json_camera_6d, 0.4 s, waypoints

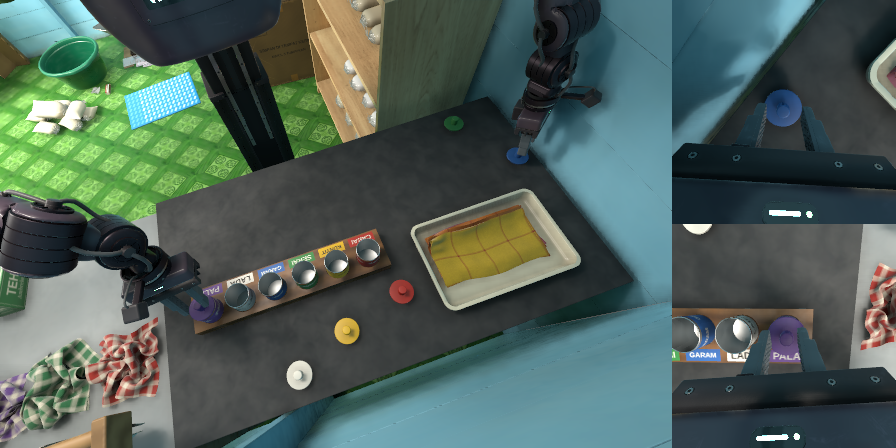R -280 158 588, 20 64 74, -91 40 -10, 30. L 479 -201 751, 28 53 80, -58 76 -30, 39. Base. Camera 693, -8 -42 -91
{"right": {"position": [-0.280, 0.158, 0.588], "rotation": [0.359, 0.659, -0.660, -0.913, 0.396, -0.101], "gripper": 0.030}, "left": {"position": [0.479, -0.201, 0.751], "rotation": [0.767, 0.377, -0.519, -0.576, 0.763, -0.295], "gripper": 0.039}, "base": [0.000, 0.000, 0.000]}

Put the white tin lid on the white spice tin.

{"right": {"position": [-0.155, 0.237, 0.554], "rotation": [0.448, 0.638, -0.626, -0.871, 0.471, -0.143], "gripper": 0.036}, "left": {"position": [0.479, -0.200, 0.751], "rotation": [0.767, 0.378, -0.519, -0.576, 0.763, -0.295], "gripper": 0.039}, "base": [0.000, 0.000, 0.000]}
